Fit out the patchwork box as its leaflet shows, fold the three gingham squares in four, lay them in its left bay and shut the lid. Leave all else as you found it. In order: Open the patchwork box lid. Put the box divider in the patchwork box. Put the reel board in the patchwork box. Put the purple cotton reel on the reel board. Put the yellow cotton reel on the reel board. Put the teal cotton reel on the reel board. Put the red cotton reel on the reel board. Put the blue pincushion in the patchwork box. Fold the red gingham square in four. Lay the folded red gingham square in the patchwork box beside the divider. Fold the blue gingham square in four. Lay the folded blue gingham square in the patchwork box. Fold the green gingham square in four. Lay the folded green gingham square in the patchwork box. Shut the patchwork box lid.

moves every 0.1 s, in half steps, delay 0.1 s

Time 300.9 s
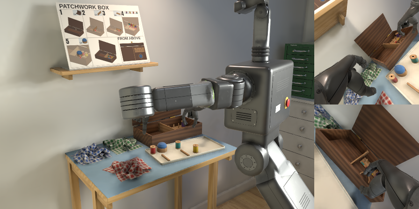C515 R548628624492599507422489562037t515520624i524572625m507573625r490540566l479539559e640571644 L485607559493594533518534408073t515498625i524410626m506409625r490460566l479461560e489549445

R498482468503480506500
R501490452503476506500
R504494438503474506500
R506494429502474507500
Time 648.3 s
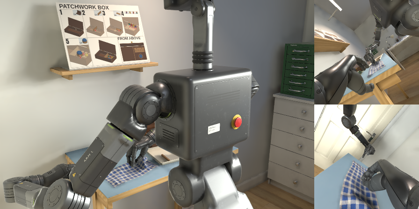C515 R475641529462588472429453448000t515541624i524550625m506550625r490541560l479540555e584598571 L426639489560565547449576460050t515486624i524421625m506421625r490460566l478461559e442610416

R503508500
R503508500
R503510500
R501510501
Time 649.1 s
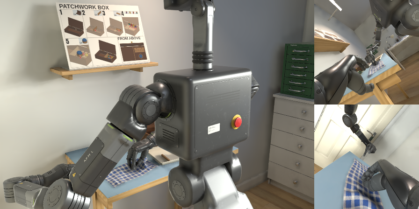C515 R475645529462588472429453448000t515541624i524550625m506550625r490541560l479540555e584600569 L426639489560565547449576460050t515486624i524421625m506421625r490460566l478461559e442610416

Rt501508497i499494498m500496498e497496503
R499502499t501513495i498491497m499493497r500501499l500500499
R494502495r500501498l500501498
R487500491r500501497
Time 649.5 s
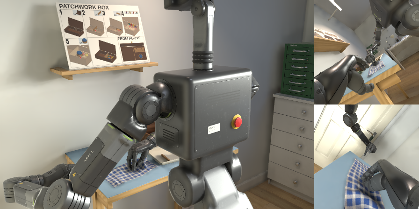C515 R475646529462588472429453448000t515543623i524549625m506550625r490541560l479541554e584600569 L426639489560565547449576460050t515486624i524421625m506421625r490460566l478461559e442610416

R485500489l500501498
R484500488r499501498
R483500486l500500499
R481500488l500500499
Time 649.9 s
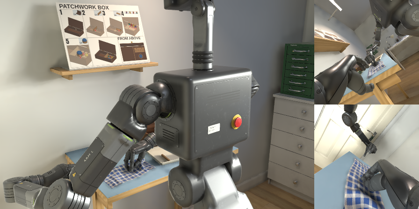C515 R472646527462588472429453448000t515543623i524548625m506549625r490542557l478542552e581601569 L426639489560565547449576460050t515486624i524421625m506421625r490460566l478461559e442610416

R481500488r500501499
R483500486
R483500486
R483500486
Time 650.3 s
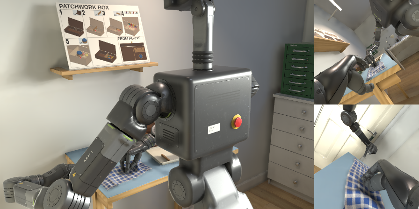C515 R468646524462588472429453448000t515543623i524548625m506549625r490543556l478542551e576601568 L426639489560565547449576460050t515486624i524421625m506421625r490460566l478461559e442610416

R483500486
R483500486
R483500486e476498499
R481500488
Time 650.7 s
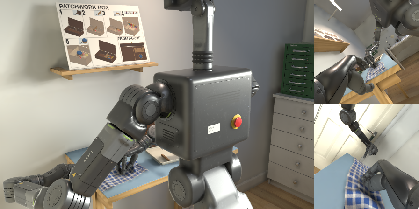C515 R464646521462588472429453448000t515543623i524548625m506549625r490543556l478542551e572602567 L426639489560565547449576460050t515486624i524421625m506421625r490460566l478461559e442610416

R484500488
R487500491
R491500492
R496500496
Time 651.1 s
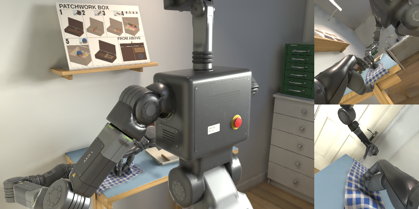C515 R460646518462588472429453448000t515543623i524548625m506549625r490543556l478542551e568601567 L426639489560565547449576460050t515486624i524421625m506421625r490460566l478461559e442610416

hold
hold
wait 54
L501502501t500502500i500498500m500497500
L503504503501498499500
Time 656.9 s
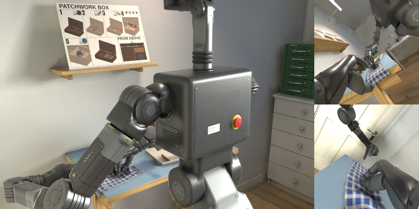C515 R460646518462588472429453448000t515543623i524548625m506549625r490543556l478542551e567601566 L426639489560565547449576460050t515486624i524421625m506421625r490460566l478461559e442610416

L506510505504496496500i500498500m500498500
L509514508504496496500
L512518511505496494500
L513520512505494494500
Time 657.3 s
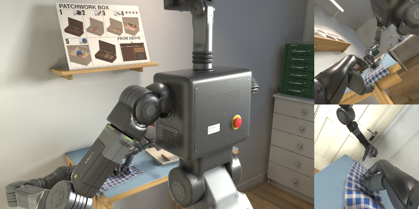C515 R460646518462588472429453448000t515543623i524548625m506549625r490543556l478542551e567601566 L427642491561562550452579461054t515488624i524419625m506418625r490460566l478461559e443612417

L515520511505494494500
L515518511504494493500
L516518512503496494500
L519518512501498499500
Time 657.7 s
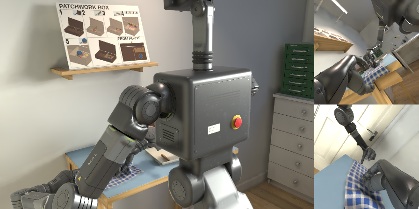C515 R460646518462588472429453448000t515543623i524548625m506549625r490543556l478542551e567601566 L430646493562556555458583462054t515488624i524419625m506418625r490460566l478461559e446614419

L520516513
L522514515
L522510515
L522506515
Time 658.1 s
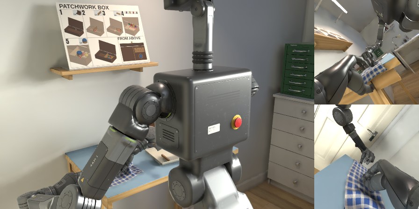C515 R460646518462588472429453448000t515543623i524548625m506549625r490543556l478542551e567601566 L434650496562556555458583463054t515488624i524419625m506418625r490460566l478461559e448616420

L523502516
L523498516
L522498515
L517498514
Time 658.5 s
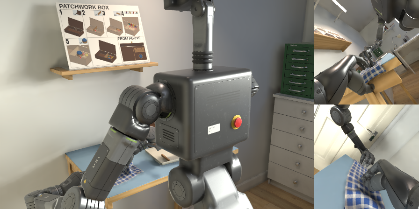C515 R460646518462588472429453448000t515543623i524548625m506549625r490543556l478542551e567601566 L438651499562556555458583462054t515488624i524419625m506418625r490460566l478461559e450618421

L513498509
L509498505
L506498503
hold
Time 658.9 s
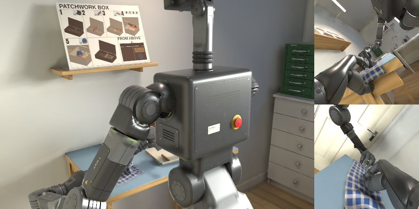C515 R460646518462588472429453448000t515543623i524548625m506549625r490543556l478542551e567601566 L441651501561556555458583462054t515488624i524419625m506418625r490460566l478461559e452619420

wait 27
L501496501
L503494503
L504490501
L504486501
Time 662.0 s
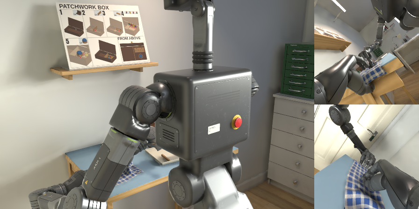C515 R460646518462588472429453448000t515543623i524548625m506549625r490543556l478542551e567601566 L441650501562556555458583462054t515488624i524419625m506418625r490460566l478461559e452619420

L501484501
R501500501 L501482501
L501482501
L501484501
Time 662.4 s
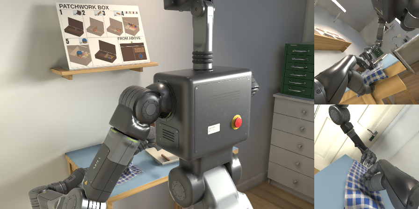C515 R460646517462588472429453448000t515543623i524548625m506549625r490543556l478542551e567601566 L441648501562556555458583462056t515489624i524419625m506418625r490460566l478461559e452618419

L500484500t501498500
L500482500
L500484500
L499486499
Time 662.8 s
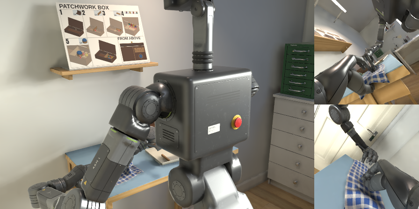C515 R460646518462588472429453448000t515543623i524548625m506549625r490543556l478542551e567601566 L441644501561556555458583462055t515489624i524419625m506418625r490460566l478461559e451618417

L499488499
L500492500
Lt500501500e504504504
hold
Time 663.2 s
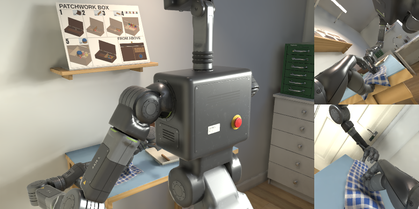C515 R460646518462588472429453448000t515543623i524548625m506549625r490543556l478542551e567601566 L441642501562556555458583462054t515488624i524419625m506418625r490460566l478461559e451617417

hold
hold
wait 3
L499500499t500499500i500501500m500501500
L497500497t500497500
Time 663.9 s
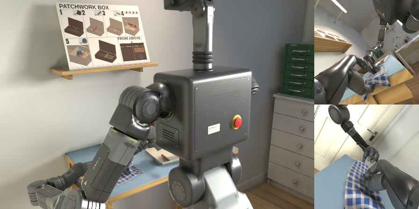C515 R460646518462588472429453448000t515543623i524548625m506549625r490543556l478542551e567601566 L441642501562556555458583462055t515488624i524419625m506418625r490460566l478461559e452618417

L497502497t500492500i500504500m500503500r500500499l501500499
L499504499t500495500i500505500m500504500r499500500l501500500
L499504499t500496500i500505500m500505500r500500501
L499504499t500497500i500505500m500505500r500500501
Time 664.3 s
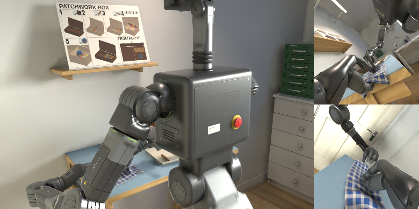C515 R460646518462588472429453448000t515543623i524548625m506549625r490543556l478542551e567601566 L440643500562556555458583462047t515483624i524422625m506421625r490460566l479461559e451617417

L499504499t500497500i500505500m500505500
L499504499t500494500i500505500m500505500
L499504499t500496500i500505500m500505500
L499504499t500494500i500505500m500504500
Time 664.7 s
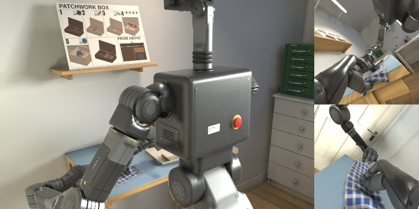C515 R460646518462588472429453448000t515543623i524548625m506549625r490543556l478542551e567601566 L439644500562556555458583462035t515478624i524429625m506428625r490460566l479461559e451617418

L500504497i500505500m500504500
L500504497t500494500i500505500m500504500
L499504499i500505500m500504500
L499504499t499496500i500505500m500504500
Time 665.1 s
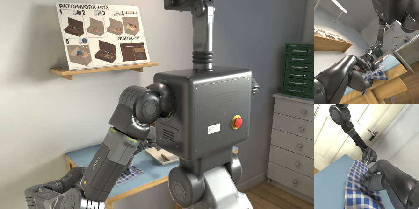C515 R460646518462588472429453448000t515543623i524548625m506549625r490543556l478542551e567601566 L439645499562556555458583462025t516474624i524434625m506432625r490460566l479461559e451617418

L499504499t499496500i500505500m500504500
L497506497t500496500i500505500m500504500
L497506497t500496500i500505500m500505500
L497504497t500496500i500505500m500505500
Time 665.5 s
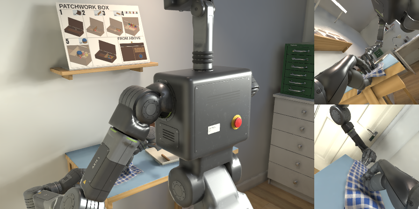C515 R460646518462588472429453448000t515543623i524548625m506549625r490543556l478542551e567601566 L438647498562556555458583462013t515468624i524441625m506438625r490460566l479461559e450617418

Lt500496500i500505500m500505500
Lt500495500i500505500m500505500
Lt500495500i500506500m500505500
Lt500495500i500506499m500505500
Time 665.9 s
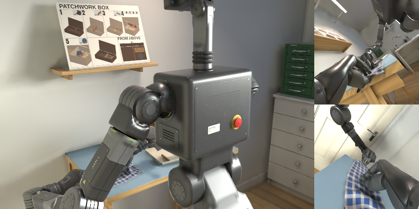C515 R460646518462588472429453448000t515543623i524548625m506549625r490543556l478542551e567601566 L438647498562556555458583462002t515463624i524447626m506444625r490460566l479461559e450617419

Lt500495500i500506499m500505500
L501500501t500493500m500505500
Lm500506499
Lt500491497i498505498m500504498r500500499
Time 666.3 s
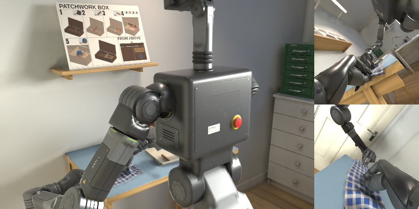C515 R460646518462588472429453448000t515543623i524548625m506549625r490543556l478542551e567601566 L437647498562556555458583463000t515463626i525450626m507447627r490460566l479461559e450617419

Lt502483494i497507497m499508496r500500497l500500498
Lt502476491i496510496m499511494
Lt503475491r500500497l501500497
Lr500500497
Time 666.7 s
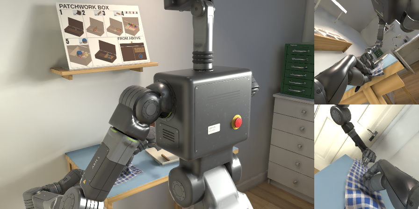C515 R460646518462588472429453448000t515543623i524548625m506549625r490543556l478542551e567601566 L438647498562556555458583463000t514463626i524452625m507449626r490460564l479461558e450617419

Lr500500497l501500497
L503498500499500501500m497510495r500500497
L503494500497500503500r500500497l500500498
L503488503496500504500r500499497l500500498
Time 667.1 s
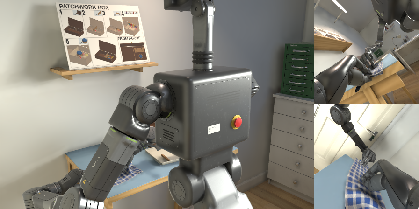C515 R460646518462588472429453448000t515543623i524548625m506549625r490543556l478542551e567601566 L438647498561556555458583462000t514463626i524451625m508449626r490460561l479461555e450617419

L504480504495500509500l500500498
L504476504492500512500r500499498l500499498
L506472503491500513500
L507472504491500513500r499499498
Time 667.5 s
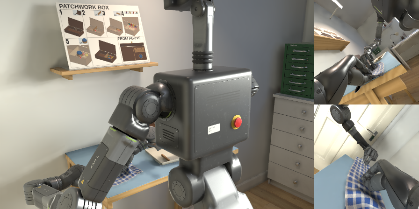C515 R460646518462588472429453448000t515543623i524548625m506549625r490543556l478542551e567601566 L438643498557563552453577458000t515462626i525452625m507450626r490459558l479460552e449616415

L509472505492500514500l500499499
L509474508492500514500r500499499
L510472510492500512500r500498499l500499499
L512474508491500513500
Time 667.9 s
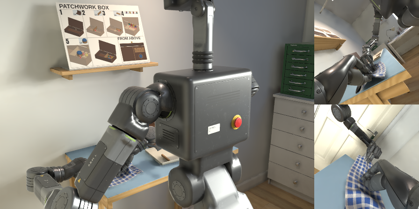C515 R460646518462588472429453448000t515543623i524548625m506549625r490543556l478542551e567601566 L439638499551572547445569453000t515462626i525452625m507450626r490458556l478459551e448613411

L513476507491500513500e494490489
L514476508491500513500
L515476511491500513500
L515478511492500512500
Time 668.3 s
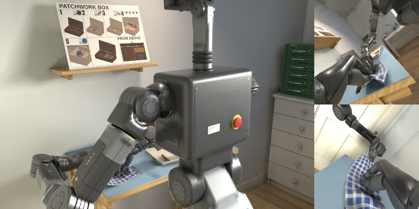C515 R460646518462588472429453448000t515543623i524548625m506549625r490543556l478542551e567601566 L442634501544580542439560449000t514462626i525452625m507450626r490457556l478459551e446610408

L515480511492498512500
L513484509495498509500
L509488505496500507500
L504494504
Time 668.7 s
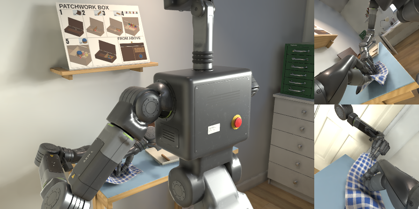C515 R460646518462588472429453448000t515543623i524548625m506549625r490543556l478542551e567601566 L444631502538584538435553446000t514462626i525452625m507450626r490457556l478459551e444608407

hold
hold
hold
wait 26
L507494507496500504500
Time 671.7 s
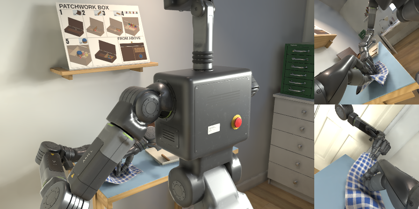C515 R460646518462588472429453448000t515543623i524548625m506549625r490543556l478542551e567601566 L444630503536585537434552445000t514462626i525452625m507450626r490457556l478459551e443607407

L513488512495500509500
L513484515492500512500
L513484515492500512500
L513484515493500510500
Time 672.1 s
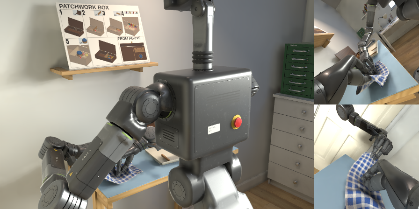C515 R460646518462588472429453448000t515543623i524548625m506549625r490543556l478542551e567601566 L446629505532588534432546443000t514462626i525452625m507450626r490457556l478459551e441606408

L513486515493500510500
R501496501t502511496 L510490512495500509500
R504490504 L507494507496500504500
R510480507 L506496505497500503500
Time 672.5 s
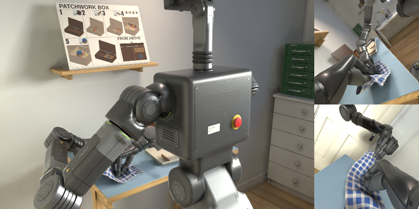C515 R460646518462588472429453448000t515543623i524548625m506549625r490543556l478542551e567601566 L448626507525592530429538442000t514462626i525452625m507450626r490457556l478459551e438604410

R515472511 L506496505
R522470515 L506494505497500503500
R528470520501500499500 L507494504497500503500
R533470526503500497500t501508497i498498498m500497498r500501499l500501499 L507494504499500504500
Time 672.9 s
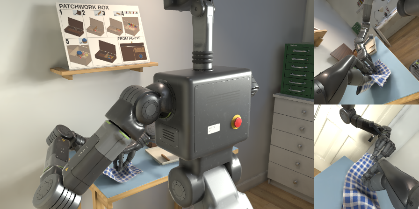C515 R462641520462588472429453448000t515543623i524547625m506549625r490543556l478542551e570599569 L448626508524593528428536441000t514462626i525452625m507450626r490457556l478459551e437604411

R536472531503500497500t501501500i499501500m501500500r500500499l501500500e531470526 L506496505499500504500
R538476536501500496500t500501500m500501500r500499502l501499502 L506496505497500503500
R540478540503500494500t500502499i500501500r500498503l501498503 L506496505497500503500
R540478540r500499504l501499503 L509494508496500504500
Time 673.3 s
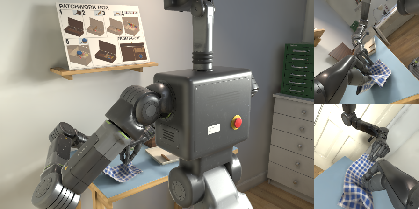C515 R469636526464590474427456448000t514541624i523548625m506550625r490543556l478542551e577593574 L449625509522594526427533440000t514462626i525452625m507450626r490457556l478459551e436604412

R540478540504500496500m500499499 L512494511496500507500
R539480537504500493500i501502500r500500502l500500501 L515492514493500510500
R535480538505500491500l500500501 L518492516492500512500
R534480537505498491500m500499500 L520492519492500512500
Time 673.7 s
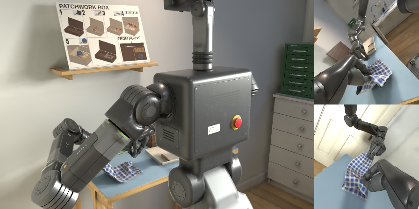C515 R478632535468592477426460446000t514541624i523548625m506550625r490542560l479541554e585588577 L451624511517596523426528439000t514462626i525452625m507450626r490457556l478459551e435603415

R534480540507498490500 L520492519492500512500
R534480540507500490500e524464512 L520494519492500512500
R534480540507500490500t500502499 L519496518491500513500
R532482541507500490500 L522498518492500514500
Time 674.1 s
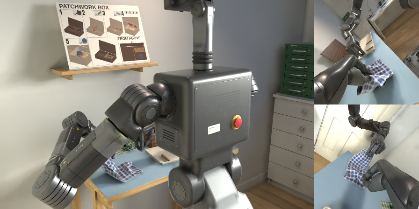C515 R485628543474595481423468444000t514541624i524547625m506550625r490542560l478541555e590582580 L455623515509598517424517438000t514462626i525452625m507450626r490457556l478459551e432603421

R531482540507500490500 L522500518493500513500
R530482541508500491500 L520500519492500512500
R530484539505500491500 L519500518492500512500
R524486533505500491500 L519500518492500512500
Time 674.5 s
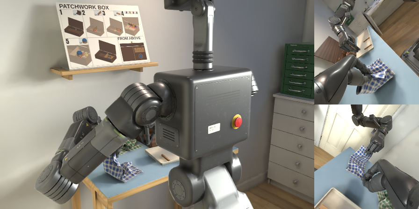C515 R492624552481597486421476443000t514540623i524547625m506549625r490542560l478541555e595576581 L459624519499599510423506437000t514462626i525452625m507450626r490457556l478459551e431604429

R519488526505500494500 L520500516491500513500
R513492518504500496500 L522502518491500513500
R509496511 L519504518492500512500
L518506516492500512500
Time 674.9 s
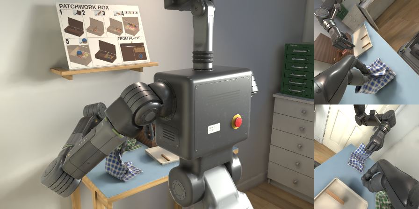C515 R496622558485598489420481442000t514540623i524547625m506549625r490542560l478541555e597573582 L462624522491600504422496437000t514462626i525452625m507450626r490457556l478459551e431605439

R500498500 L519506515492500512500
L516506512493500510500
L513506509495500509500
L509504505497500506500
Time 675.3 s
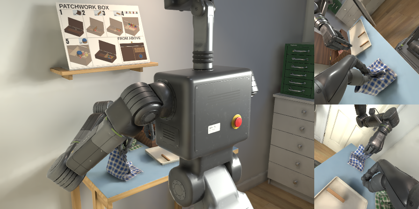C515 R496622559485598489420482442000t514540623i524547625m506549625r490542560l478541555e597573582 L465626525483599498423485438000t514462626i525452625m507450626r490457556l478459551e432605447

L506502503499500504500
hold
hold
hold
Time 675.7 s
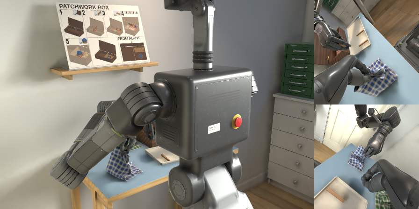C515 R496622559485598489420482442000t514540623i524547625m506549625r490542560l478541555e597573582 L467627527479598496424481438000t514462626i525452625m507450626r490457556l478459551e433605450

hold
hold
R500498497
L500498497
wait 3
R509496505i501505501
R516492515t500499500i502506501m500502500r500499501l501499501
R523490525499500501500t500492500i502511501m501510500r500499503l501499503 L503500500499500501500
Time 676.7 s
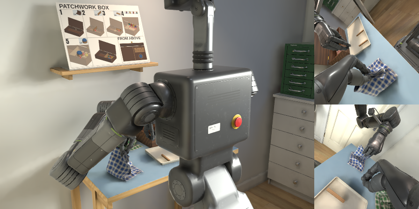C515 R496622559485598489420482442000t514540623i524547625m506549625r490542560l478541555e598573582 L466627526479598496424481438000t514462626i525452625m507450626r490457556l478459551e433605450

R528488532t500486501i501517501m500512500r500499504l500499504 L504502501
R532486536499500501500t500487501i501516501m500515501r500499504l500499504e530486498 L507504504497500503500
R532486536i500512500r500500502l500500502 L510506507497500506500
R532486536499500501500i499505499m500506500r500500502 L512508508495500509500
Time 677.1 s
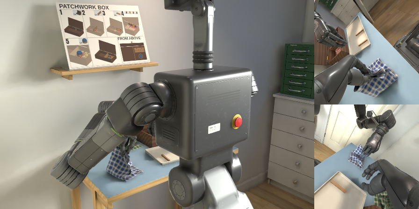C515 R502620566484598489420481442019t514529624i525563626m506562625r490540564l479539559e603571581 L467628527478597494424479438000t514462626i525452625m507450626r490457556l478459551e433606451

R531488534r500500501 L513510509495500509500
R526490527499500501500t501500500i499500499 L513512509495500509500
R518492519 L512514508495500509500
R509494508 L512514508495500509500
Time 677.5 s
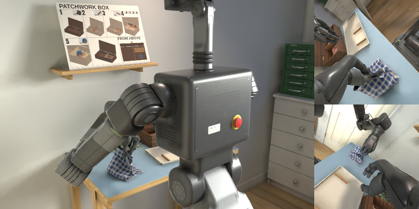C515 R508618573483598488421479443027t514526624i524568625m506567625r490540566l479539559e609570580 L469630529472596490426472439000t514462626i525452625m507450626r490457556l478459551e435607456

L510514507495500509500
L510514507495500509500
R499498499 L510514507495500509500
L510516507495500509500
